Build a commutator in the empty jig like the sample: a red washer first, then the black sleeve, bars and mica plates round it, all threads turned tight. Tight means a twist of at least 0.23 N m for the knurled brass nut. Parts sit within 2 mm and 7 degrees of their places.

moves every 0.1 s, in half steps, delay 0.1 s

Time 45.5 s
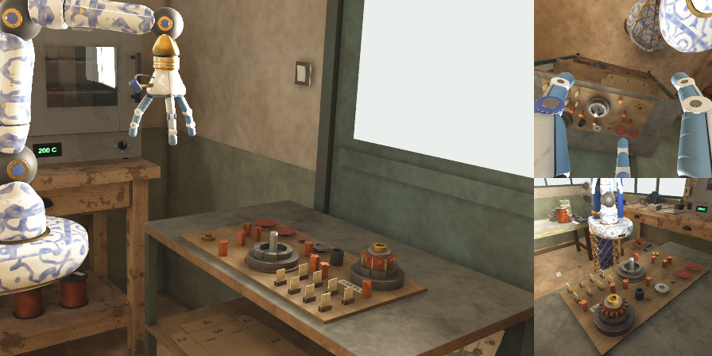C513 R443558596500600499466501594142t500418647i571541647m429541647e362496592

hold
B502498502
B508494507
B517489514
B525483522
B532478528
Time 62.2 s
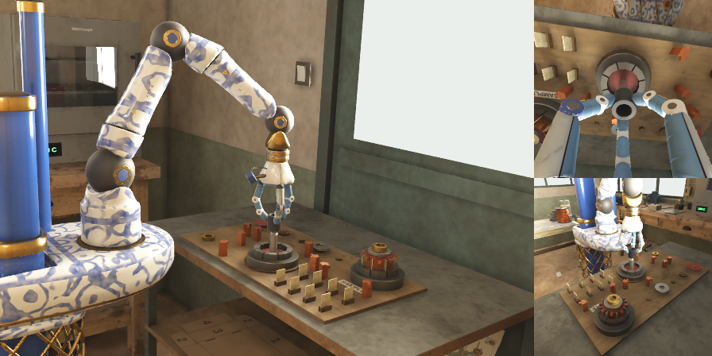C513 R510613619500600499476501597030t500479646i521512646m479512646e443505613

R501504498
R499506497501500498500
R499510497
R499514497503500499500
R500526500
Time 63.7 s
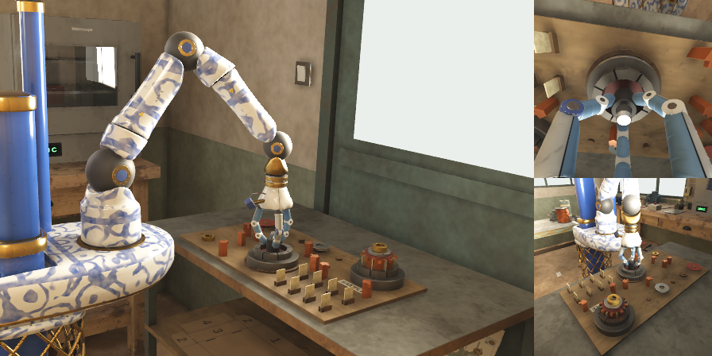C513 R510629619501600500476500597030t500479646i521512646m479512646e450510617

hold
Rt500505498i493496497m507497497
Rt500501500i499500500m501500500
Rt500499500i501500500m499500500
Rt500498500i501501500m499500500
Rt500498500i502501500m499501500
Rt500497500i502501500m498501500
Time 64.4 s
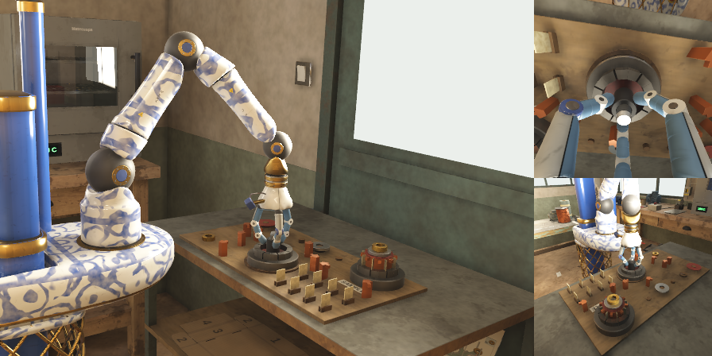C513 R510629619501600500476500597035t500476646i523513647m477513647e450510617

Rt500495500i504502500m496502500
Rt500495500i502501500m497502500
Rm499501500
hold
R500490500
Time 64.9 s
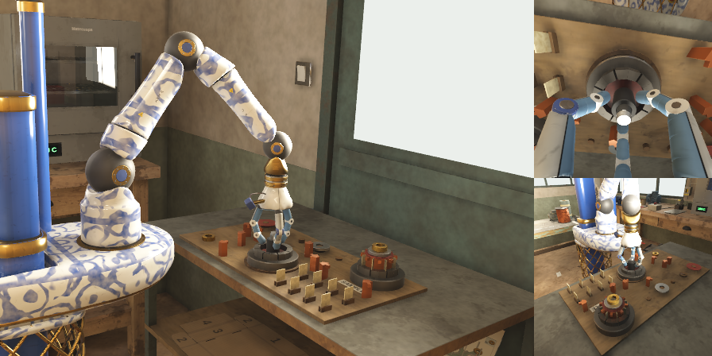C513 R510629619501600500476500597043t500470647i525515647m474515647e450510617

R500472500500502500500i501500500
R500450494500508500500
R505428483500514500500
R515426463500524500500
R525438437500532500500
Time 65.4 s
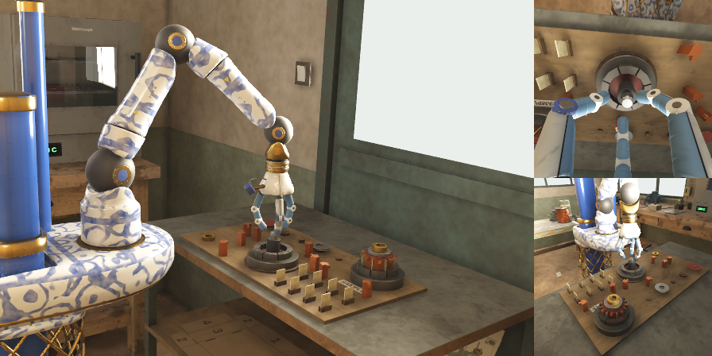C513 R511617617501600501484500599044t500470647i526515647m474515647e445506614

R535462413497542501500
R542486394499550502500e535514492
R545508387499556502500
R546522385500560500500
R545530387498560499500
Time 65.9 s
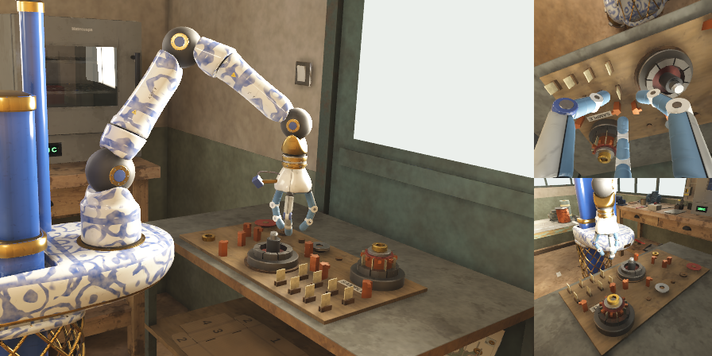C513 R521613588500600500533500595044t500470647i526515647m474515647e454509609

R544534388498558499500
R544536388500556500500
R542536388500552500500e575558469
R539536395500544500500
R535538413498534499500
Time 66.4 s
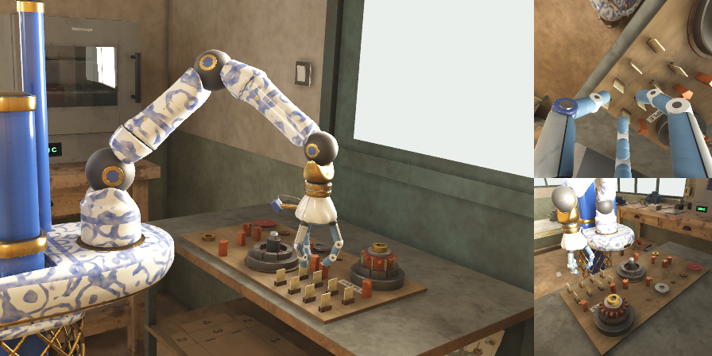C513 R533622559499600500573501568044t500470647i526515647m474515647e473523601

R526536435498522499500
R516534465499512497500
R505524487
R501510496
R500502500500500500500
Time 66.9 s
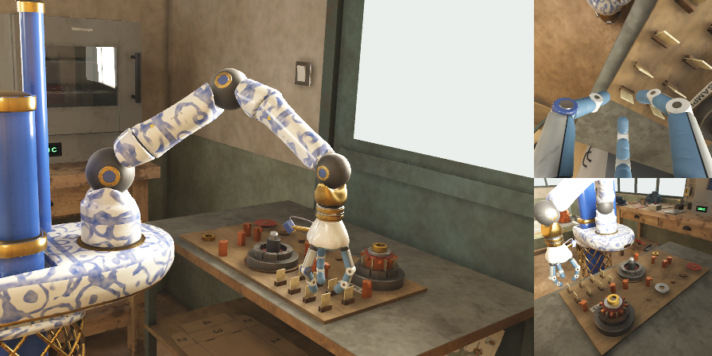C513 R536629550499600499580501559044t500470647i526515647m474515647e480530596

hold
hold
R497512501t500505500i495497500m505497500
R497524503t500511500i490495500m509495500
R497530501t500507497i490495496m510495496
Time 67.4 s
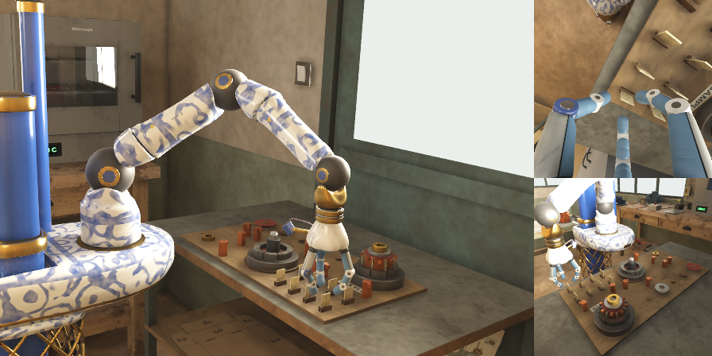C513 R536632550499600500581501559035t500475647i522512647m478512647e480531596

R499526502t500501500i498500500m501499500
R500514500t500502501i498499501m502499501
R500504500t500510497i488493495m512493495
Rt500500501i500499500m501500500
Rt500503499i497498499m504498499
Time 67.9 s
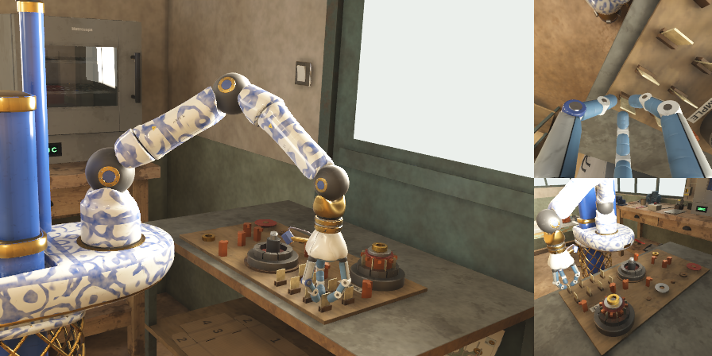C513 R536635550499600500581501559013t500484645i512507644m488507644e481532595

Rt500501502i492495500m508495500
Ri491495500m508495500
Ri492495499m508496499
Ri494497499m506497499
Ri491496497m509496497
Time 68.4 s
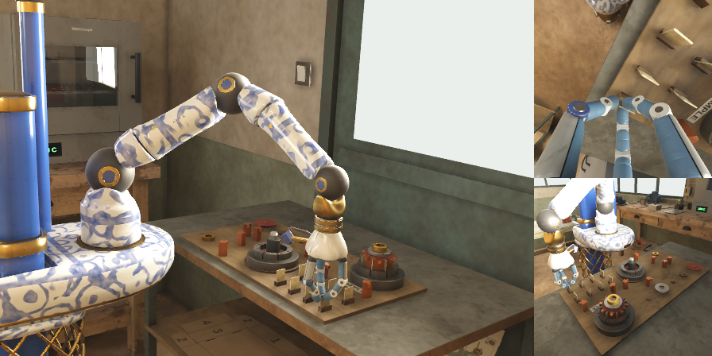C513 R536635550499600500580501559005t500485647i507503646m493503645e481532595

Ri488496495m512496496
Ri486496493m514496494
Ri484498491m516498491
Ri482499490m516499491
hold
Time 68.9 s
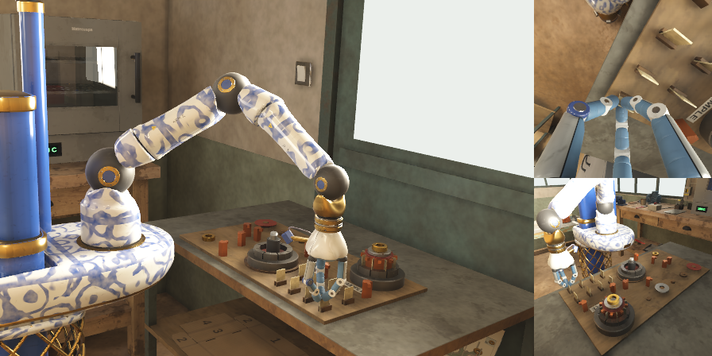C513 R536635550499600500580501559003t500485647i506501646m494501646e481532595

hold
R500482500
R499462504500502500500
R491450518501506498500
R480450539501514498500e467464534
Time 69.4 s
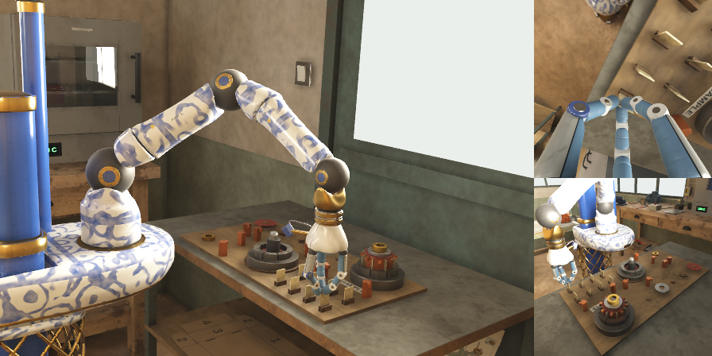C513 R535629552500600500582500558003t500485647i506502646m494501646e478528597

R468454571501524498500e455456555
R456458596501534498500e439452566
R449462607503544499500e428452568
R448462611503552499500e420456567
R447462612501556498500e414460565
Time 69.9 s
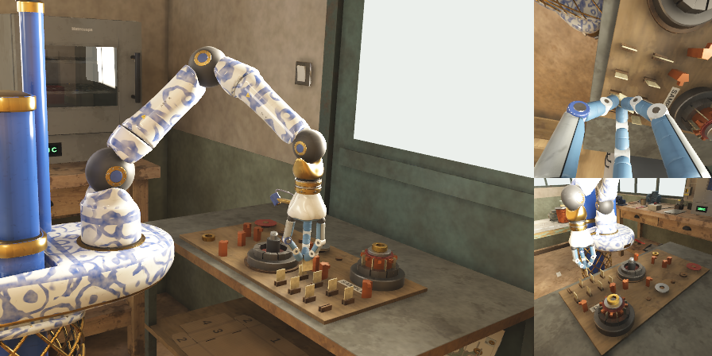C513 R525619573503600500595498532003t500485647i506502646m494501646e466518610

R447464612501558498500e409466563
R447466612501558496500e408474558
R446468614501558498500e406482558
R446474616499556497500e408492558
R446486614499552497500e414504559
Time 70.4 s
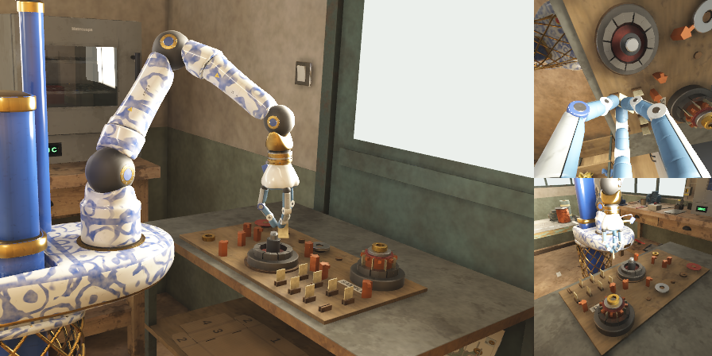C513 R510609605507600497597493476003t500485647i506502646m494501646e437510629

R450504605499544497500e430516556
R458524591500534500500e449524553
R471548562500524500500
R485564533500516500500
R495560513
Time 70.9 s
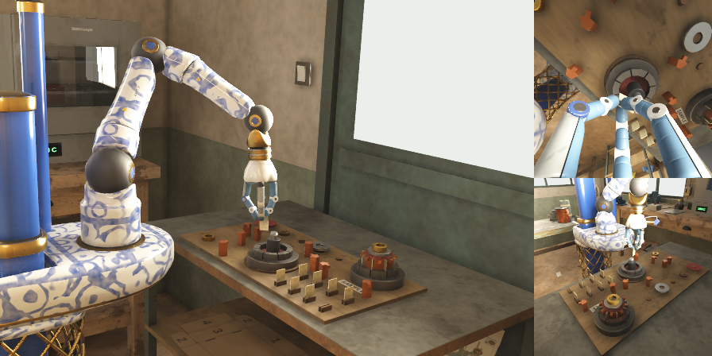C513 R501615625507600494586490450003t500485647i506502646m494501646e425514640

R499544504502502501500
R500522500
R501508498
R501500498
hold
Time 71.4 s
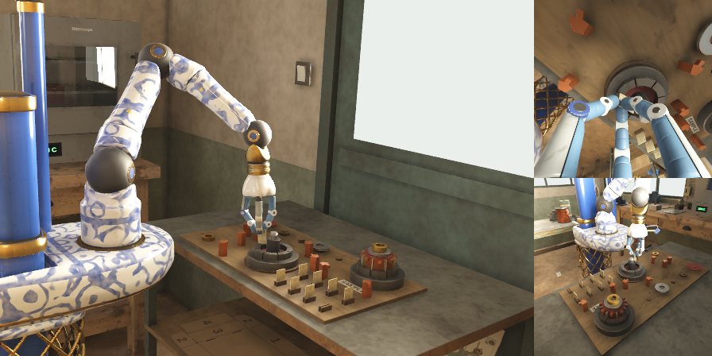C513 R501623625507600494585491448003t500485647i506502646m494501646e429518643

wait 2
R500500500
R501502498501500503500
R501504498
R501504498
hold
R500502500
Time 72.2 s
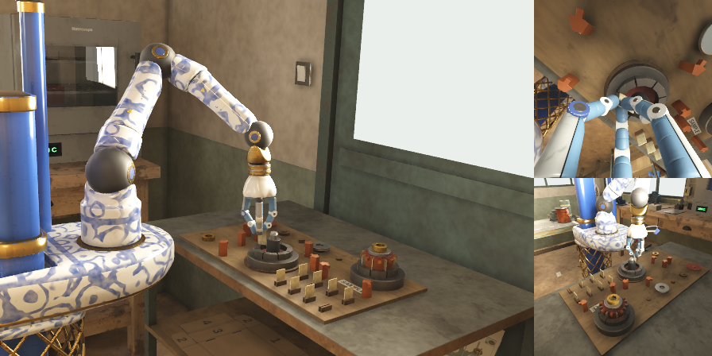C513 R501624625506600495585492448003t500485647i506502646m494501646e430518643

hold
hold
R500500500
R500502500
R501504498501502503500
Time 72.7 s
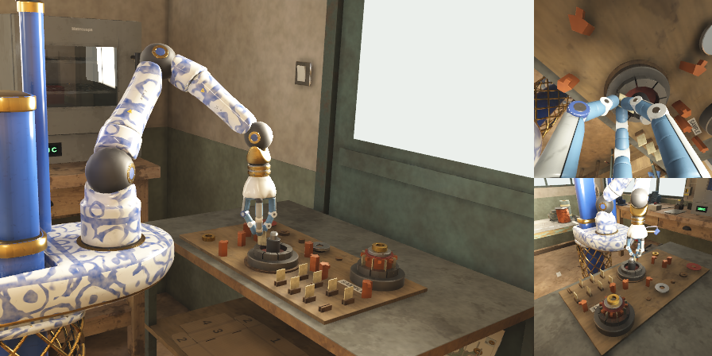C513 R501625625506600495585492448003t500485647i506502646m494501646e430518643

R503506497502502505500
R506508496506500507500
R505510498505500509500
R506510496505500509500
R505508498504500506500
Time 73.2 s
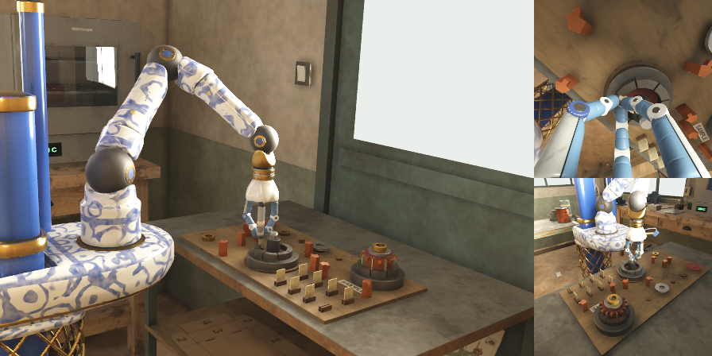C513 R502627625500600498585499448003t500485647i506502646m494501646e436519642

hold
hold
hold
Ri508505500m492505500
hold
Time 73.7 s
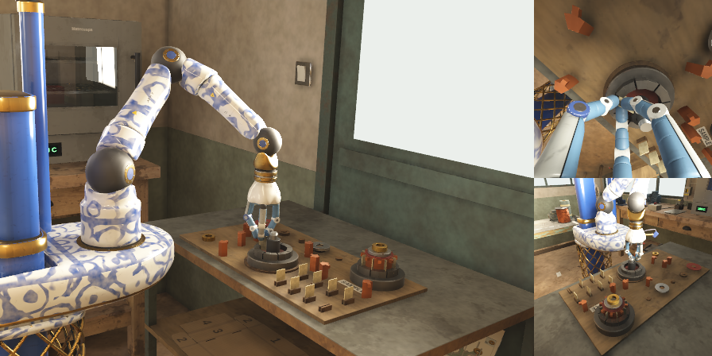C513 R502627624499600499585501447004t500485647i507502645m493502646e437520642

Ri508504500m492504500
Ri507504501m493504501
Ri502502501m498502501
Ri499501501m501501501
hold
hold
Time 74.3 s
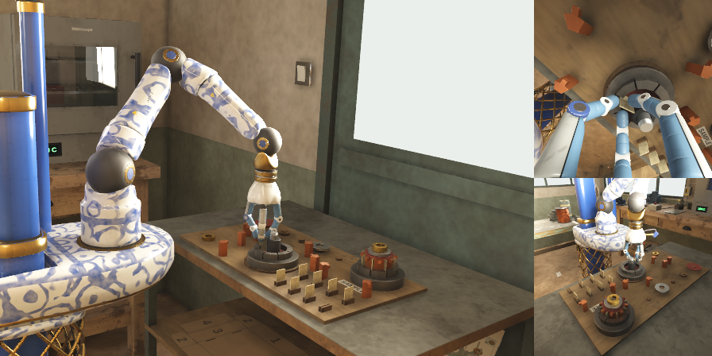C513 R502627624499600499585501447016t500485647i514508646m486507647e437519642

hold
R500482500500498500500t500497500i502502500m498502500
R499460497500494500500t500495500i504502500m497503500
R501440486500482500500t500496500e481474477
R507434471500468500500m498501500
R516456444500452500500i501501500
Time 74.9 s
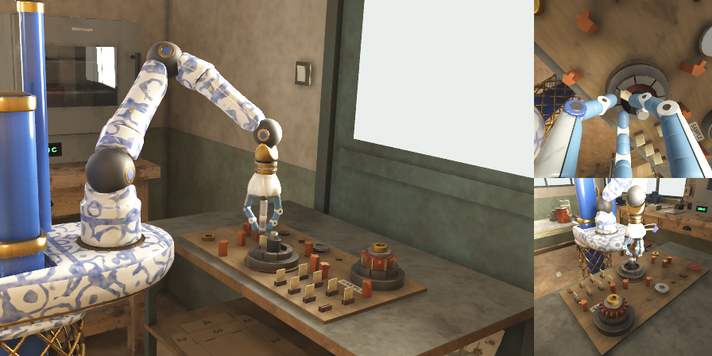C513 R502618622499600499589501455023t500480647i517509646m484510647e434514637

R522486418500438500500
R526518403500424500500
R527538394500412500500
R528548391501410498500e573506445
R527552394501418498500
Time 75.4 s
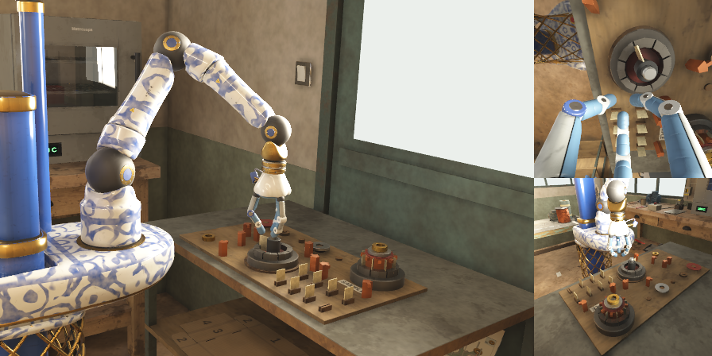C513 R508620599499600500598501519024t500480647i517510646m483510647e448511621

R521556414498436499500
R515554439498458499500
R508548469499478497500
R503538488
R501520498500498500500
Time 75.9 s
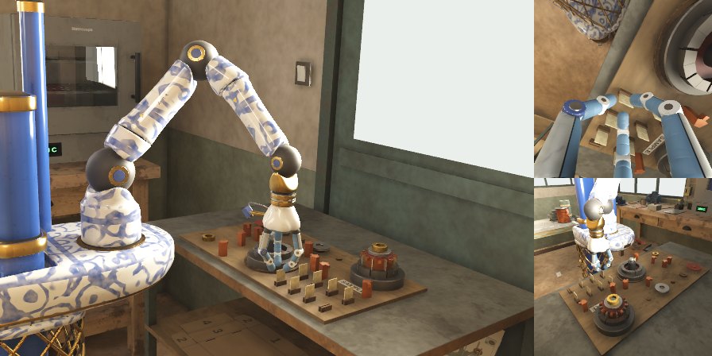C513 R512633583499600500582501558024t500480647i517510646m483510647e461515614

R499506502
hold
hold
Rt500504500i491495500m509495500
Ri490494499m510494499
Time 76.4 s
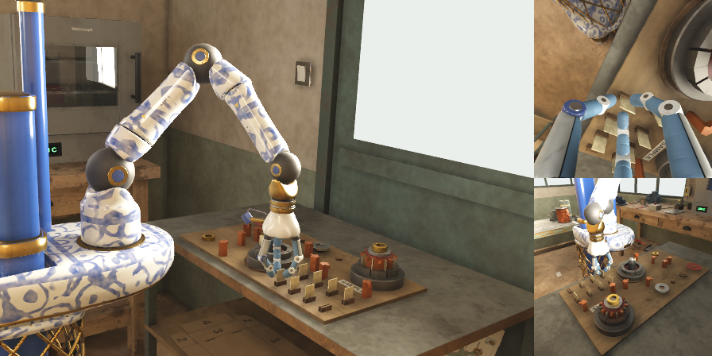C513 R512635583499600499581501559023t500480647i517510646m483510647e462517614

Ri489494498m511494497
Ri492495497m508496497
Rt500501500m505497498
Ri492496497m508496497
Ri489496495m511496495
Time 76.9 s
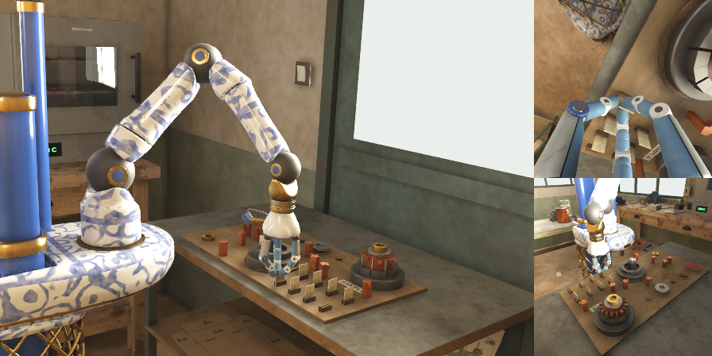C513 R512635583499600499581501559005t500484647i507503645m493503646e462517614

Ri486496493m513496493
Ri484496491m515497491
Ri482497490m518498490
Rt500502499i481498489m519499489
hold
R500496500
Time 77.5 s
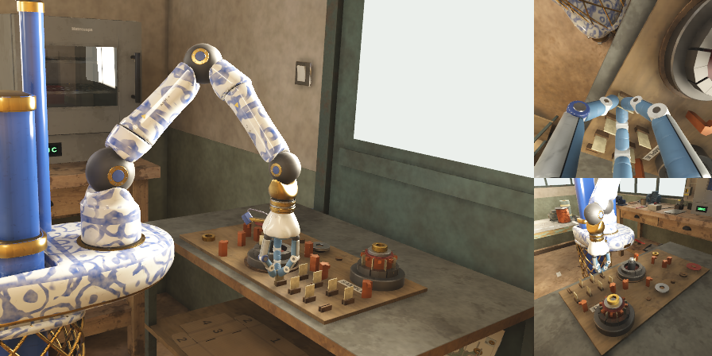C513 R512635583499600499581501559003t500484647i506502645m494502645e462517614

R500478500
R499458504501502498500
R488448525501508498500
R477448553501516496500
R464450587502530494500e417464530
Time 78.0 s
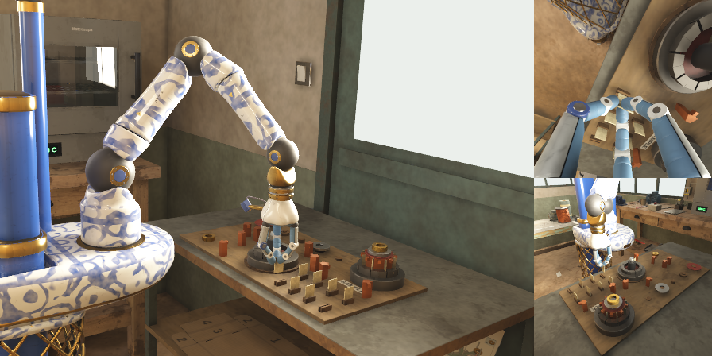C513 R510625588501600500584499554003t500485647i506502645m494502645e453510615

R456452607505540493500e404466531
R453460613505540493500e405472523
R458470602503534493500e419480515
R468494576501522496500
R481518548503512499500
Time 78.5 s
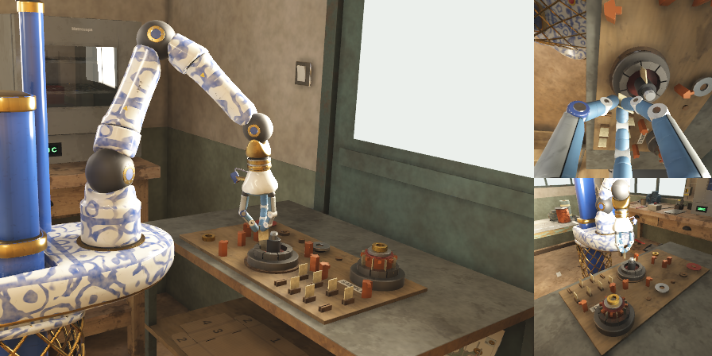C513 R500617614508600501596492526003t500485647i506502645m494502645e431504621

R493534523
R497538507
R500526500500500500500
hold
hold
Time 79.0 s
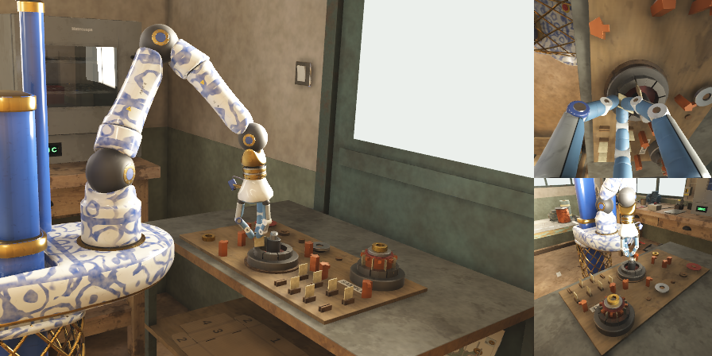C513 R499624617508600501597492523003t500485647i506502645m494502645e434506624

hold
hold
R503504499501500498500
R504504500501500496500
R504504500
R502502501
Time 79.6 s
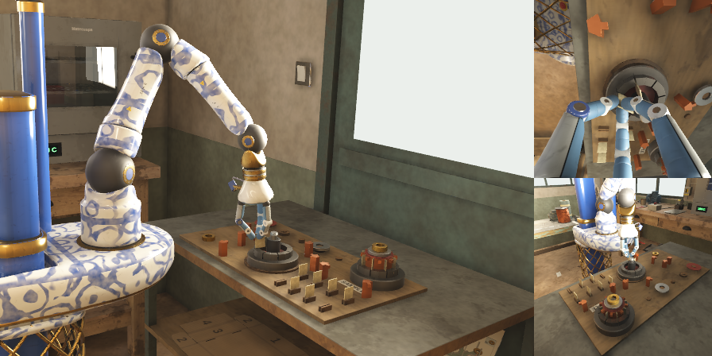C513 R499624617510599502597490523003t500485647i506502645m494502645e434506624

hold
hold
R498502499
hold
R500502500
R502504501499500502500
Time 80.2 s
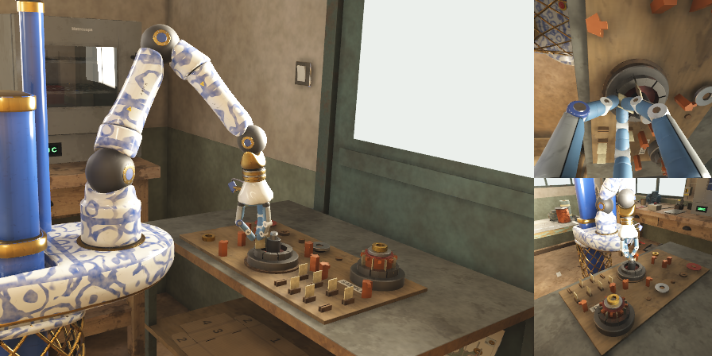C513 R499625617510599502597490523003t500485647i506502645m494502645e435506624

R506506502498500506500
R507508503496500509500
R506510500498500510500
R506510500498500510500
R504508500
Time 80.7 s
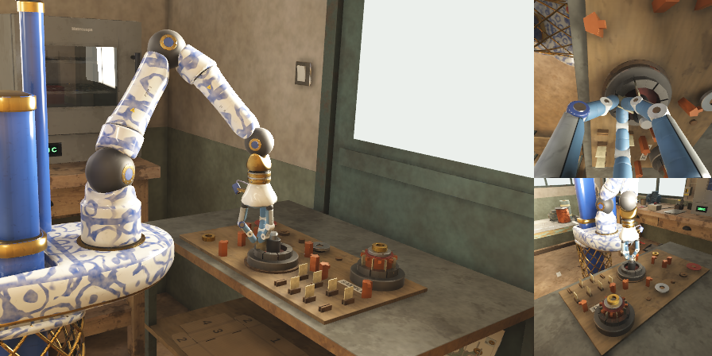C513 R501627617503600500597497523003t500485647i506502645m494502645e439510628

R502504501
hold
hold
Rt500500501i508505500m492505500
Rt500501500
Ri508504500m492504500
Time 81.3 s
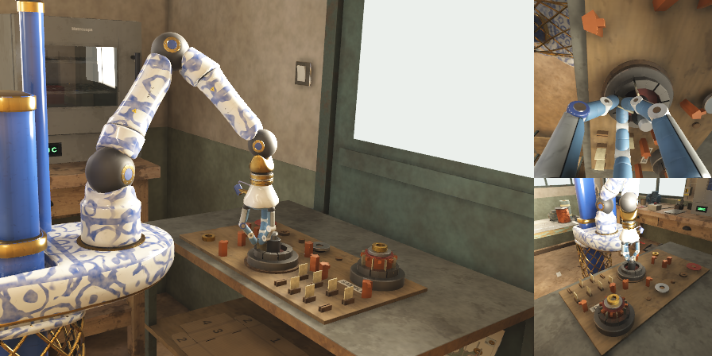C513 R501628617502600500597498523006t500485647i508504645m492504645e440511629

R500500500499500502500t500500499i507504501m493504501
Rt500499500i507504502m498501501
Rt500499500i507504503m501499500
Ri507504505
Ri504503504m502499500
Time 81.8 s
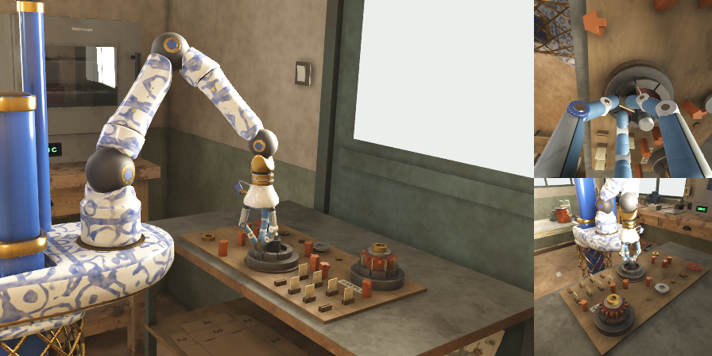C513 R501628617501600499597499523015t500485647i513506645m485507646e440511629

Ri502502504
Ri502503503
hold
Ri503503501
Ri503503500
Ri504504499
Ri505504498
R499496502t500497500i505504501m497503501
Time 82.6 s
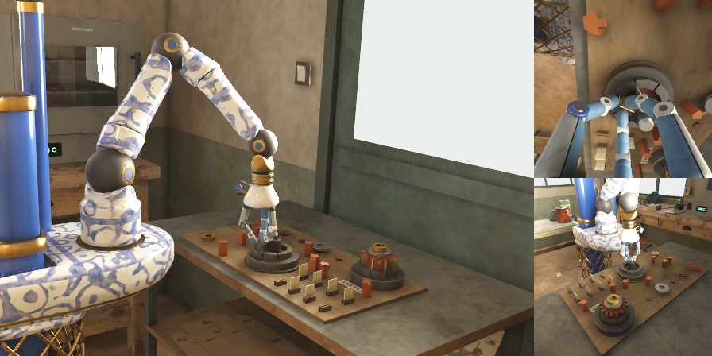C513 R501628617501600499597499523013t500484647i512506645m487506646e440511629

R500478500t500496500i507505503m496504501
R503458499500498500500i507505503
R511438489500492500500t500498500i503502501e478482480
R525434475500484500500i500499500
R548464454499478502500i499499500
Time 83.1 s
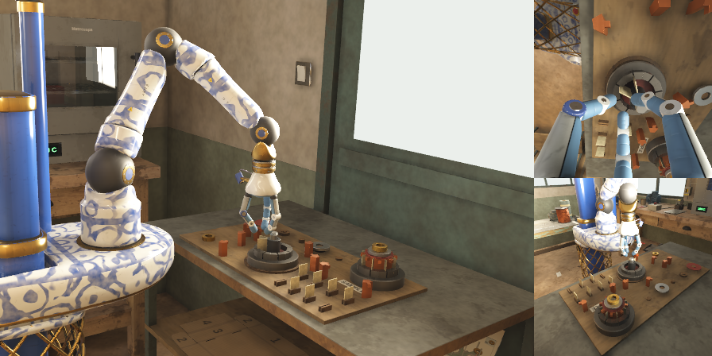C513 R503616615501600500596499529025t500480647i519511647m483510647e436507624

R569504435499472502500
R583540425499466502500i499500500
R584558423500464500500
R575568431500470500500e598556485
R558568446500478500500
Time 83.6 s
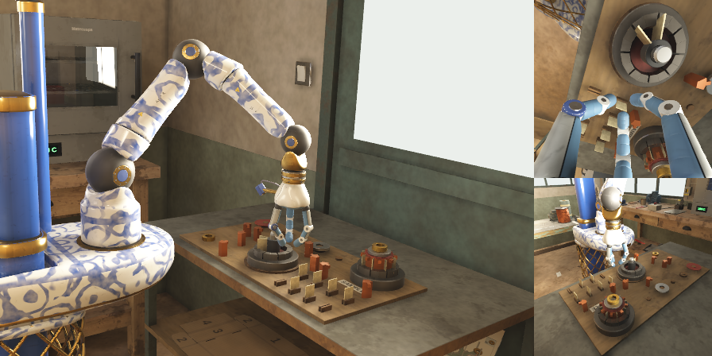C513 R523626597499600500584501555024t500480647i517510647m483510647e460518620

R531558469499488497500
R511546489
R500526500
hold
R500500500500500500500
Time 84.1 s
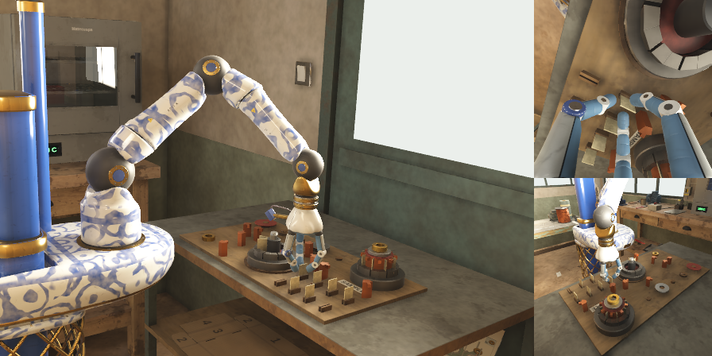C513 R527635593500600499581501559024t500480647i517510647m483510647e467524619

hold
hold
R500500500t500504500i491495500m509495500
Ri490494499m510494499
Rt500504500i489493497m511493497
Ri492495497m508495497
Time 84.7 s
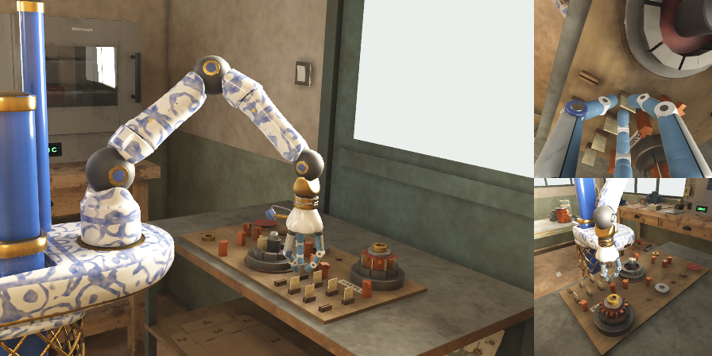C513 R527635593499600499581501559010t500484647i510506647m490506647e467524619

hold
Ri492497497m508497497
Ri489496495m511496495
Ri486496493m513496494
Ri484496491m515496492
